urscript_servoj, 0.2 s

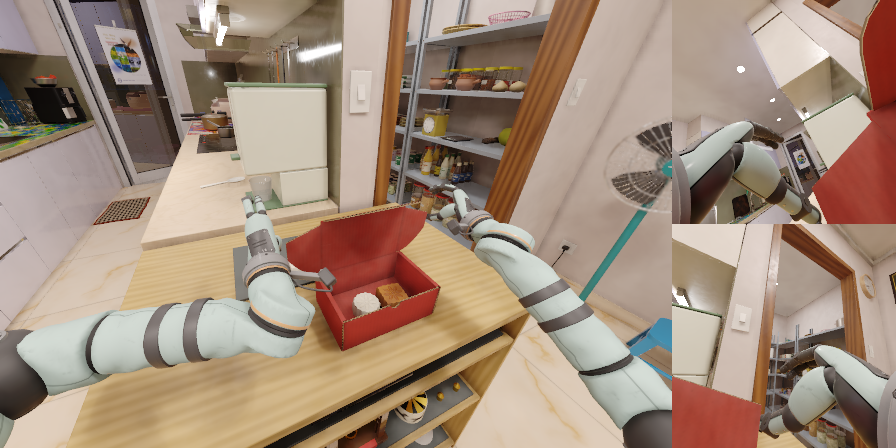R joints 59 46 -14 83 27 -30 79, 774 -264 183, 76 51 -41, 63 -42 65, 59, tips 12 4 104, 18 75 106, 3 75 105. L joints 87 42 -65 112 25 -132 147, 638 102 204, 92 15 -37, -30 -36 -88, 81, tips 13 11 103, 18 -89 104, 3 -90 105. Torso joints 140. Base. Camera 235 -5 433, 87 -5 -49, -5 -100 1
servoj([1.0318, 0.8097, -0.2437, 1.4556, 0.4670, -0.5222, 1.3777]) # right
rq_move(69) # right
set_thumb([0.012, 0.004, 0.104]) # right
set_index([0.018, 0.075, 0.106]) # right
set_middle([0.003, 0.075, 0.105]) # right
servoj([1.5109, 0.7397, -1.1362, 1.9576, 0.4292, -2.3096, 2.5651]) # left
rq_move(0) # left
set_thumb([0.013, 0.011, 0.103]) # left
set_index([0.018, -0.089, 0.104]) # left
set_middle([0.003, -0.090, 0.105]) # left
set_torso([0.140])
set_base([0.000, 0.000, 0.0000])

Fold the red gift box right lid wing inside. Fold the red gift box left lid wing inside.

servoj([1.0088, 0.7984, -0.2237, 1.5032, 0.4551, -0.5584, 1.3934]) # right
set_middle([0.003, 0.076, 0.105]) # right
servoj([1.5075, 0.7031, -1.1274, 1.9471, 0.4238, -2.3323, 2.5587]) # left
set_middle([0.004, -0.090, 0.105]) # left
set_base([0.000, 0.000, 0.0002])
